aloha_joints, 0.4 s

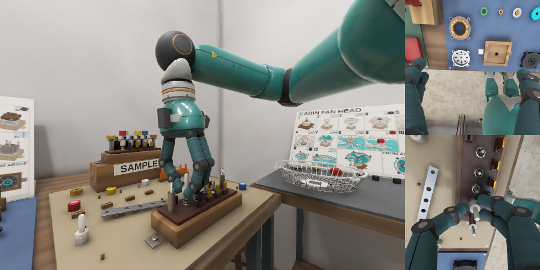R joints 86 82 -48 132 -80 97 62, 368 -236 64, -8 -2 -100, -98 -18 8, 14, tips 0 -16 145, 12 15 147, -12 16 146. L joints 142 90 -84 108 -60 106 -39, 424 285 272, 0 0 -100, 0 -100 0, 126, tips 0 75 145, 12 -74 147, -12 -74 147. Torso joints 389. Base. Head -46 1. Camera 159 -65 159, 70 -72 -2, -72 -70 0
[2.479, 1.574, -1.458, 1.877, -1.045, 1.854, -0.674, 1.00, 0.000, 0.075, 0.145, 0.012, -0.074, 0.147, -0.012, -0.074, 0.147, 1.496, 1.425, -0.838, 2.307, -1.392, 1.696, 1.084, 0.11, 0.000, -0.016, 0.145, 0.012, 0.015, 0.147, -0.012, 0.016, 0.146, 0.389, 0.000, 0.000, 0.000, -0.801, 0.023]

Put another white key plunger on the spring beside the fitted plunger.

[2.478, 1.574, -1.459, 1.876, -1.046, 1.854, -0.676, 1.00, 0.000, 0.075, 0.145, 0.012, -0.074, 0.147, -0.012, -0.074, 0.147, 1.610, 1.396, -0.787, 2.271, -1.289, 1.781, 1.125, 0.12, 0.000, -0.017, 0.145, 0.012, 0.015, 0.147, -0.012, 0.015, 0.146, 0.390, 0.000, 0.000, 0.000, -0.799, 0.025]
